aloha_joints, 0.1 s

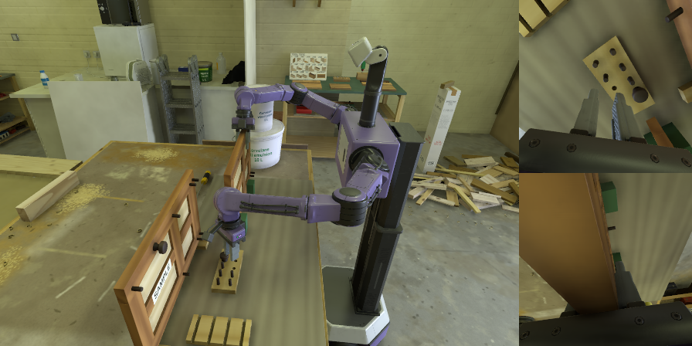R joints 112 19 83 72 95 94 114, 554 13 284, 0 38 -92, -100 0 0, 28. L joints 114 70 63 79 65 105 18, 521 501 139, 0 0 -100, 71 -70 0, 23. Torso joints 787. Base. Camera 358 1207 866, 9 -86 -51, -99 -10 0
[1.983, 1.226, 1.102, 1.376, 1.142, 1.841, 0.321, 0.24, 1.960, 0.334, 1.444, 1.255, 1.662, 1.649, 1.984, 0.30, 0.787, 0.000, 0.000, 0.000]

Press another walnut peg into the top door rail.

[1.979, 1.215, 1.100, 1.363, 1.142, 1.838, 0.319, 0.24, 1.936, 0.335, 1.443, 1.256, 1.665, 1.626, 1.985, 0.19, 0.786, 0.000, 0.000, 0.000]
